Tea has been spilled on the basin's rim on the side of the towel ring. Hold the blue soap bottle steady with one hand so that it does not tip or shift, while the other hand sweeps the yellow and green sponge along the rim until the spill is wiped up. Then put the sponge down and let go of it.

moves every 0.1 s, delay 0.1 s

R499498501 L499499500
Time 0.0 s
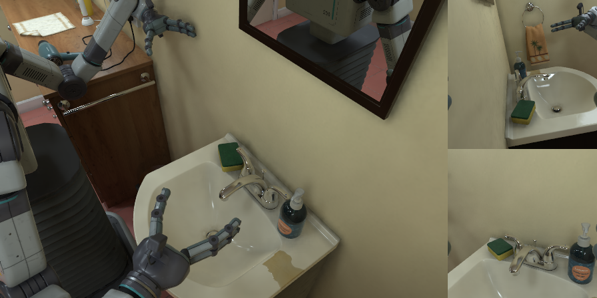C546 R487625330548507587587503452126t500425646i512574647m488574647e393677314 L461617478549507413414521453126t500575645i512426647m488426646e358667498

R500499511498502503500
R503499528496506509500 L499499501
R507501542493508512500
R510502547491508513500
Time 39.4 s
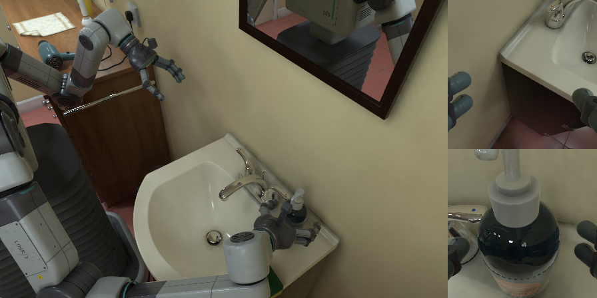C546 R542670354557550565575500434097t500443646i512556647m488556647e420669310 L460640452567567467456500410092t500555646i512446647m488446647e358671491

hold
hold
hold
hold
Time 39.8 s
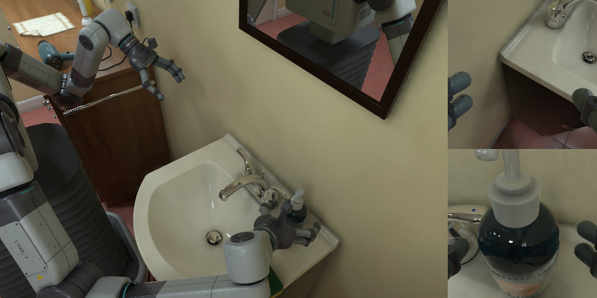C546 R542670354557550565575500434097t500442646i512557647m488556647e420669310 L460640452567567467456500410092t500555646i512446647m488446647e358671491

hold
R496495497
R491491492
R485484484
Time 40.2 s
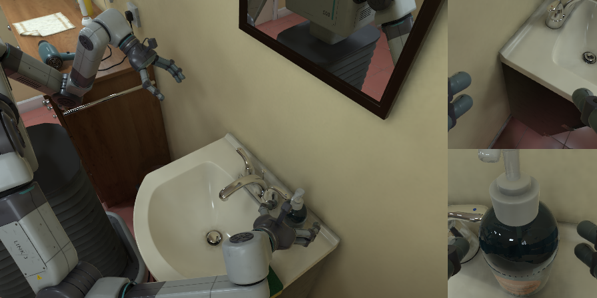C546 R542669353557550565575500434097t500442646i512557647m488556647e419669309 L460640452567567467456500410092t500555646i512446647m488446647e358671491

R479477477
R476471473e488496488
R473466470e488495488
R472464469
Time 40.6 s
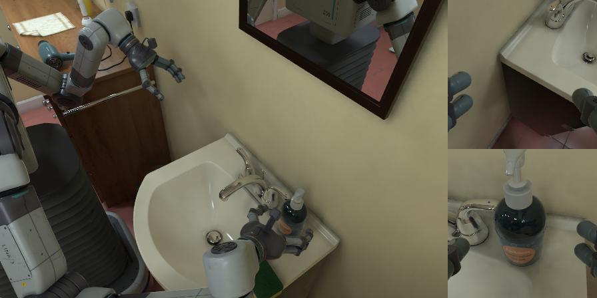C546 R533659343557550565575499434097t500442646i512557647m488556647e414667304 L460640452567567467456500410092t500555646i512446647m488446647e358671491

R473462469
R476464473
R480467478
R486477485
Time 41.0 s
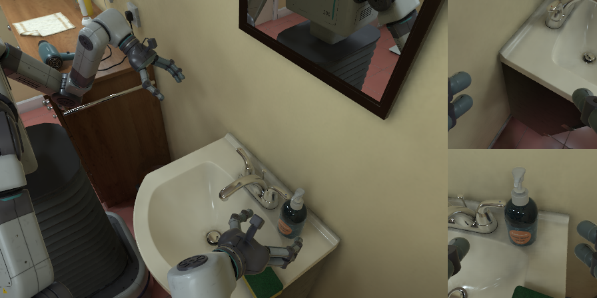C546 R522644330557550565575499434097t500442646i512557647m488556647e409664298 L460640452567567467456500410092t500555646i512446647m488446647e357671491

R493489494
hold
hold
hold
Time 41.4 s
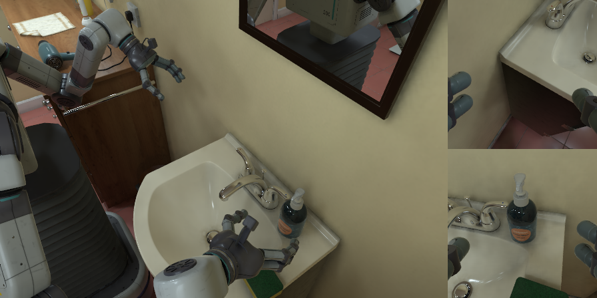C546 R520640328557550565575500434097t500442646i512557647m488556647e408663296 L460640452567567467456500410092t500555646i512446647m488446647e357671491

hold
hold
hold
hold
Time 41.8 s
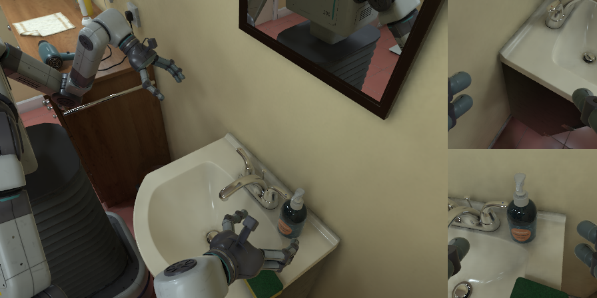C546 R520640327557550565575500434097t500442646i512557647m488556647e408663296 L460640452567567467456500410092t500555646i512446647m488446647e358671491

hold
hold
hold
hold
